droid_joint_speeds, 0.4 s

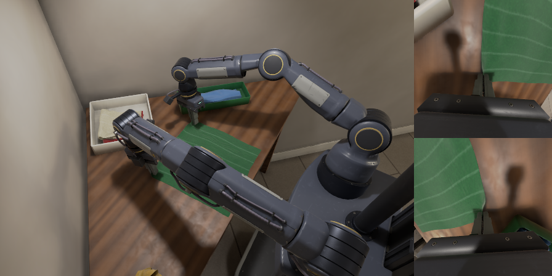R joints 1 75 15 37 -29 86 -61, 622 -143 21, -25 7 -97, 93 -26 -26, 2. L joints -3 77 9 34 -24 87 -69, 623 127 20, -26 -3 -97, -96 -12 26, 2. Torso joints 459. Base. Camera 225 520 889, 28 -55 -78, -87 -50 4

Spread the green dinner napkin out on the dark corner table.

[0.03, -0.25, 0.04, 0.38, 0.00, -0.10, -0.07, 0.97, 0.00, -0.26, 0.03, 0.37, 0.02, -0.09, 0.01, 0.97, 0.000, 0.000, 0.000, 0.000]
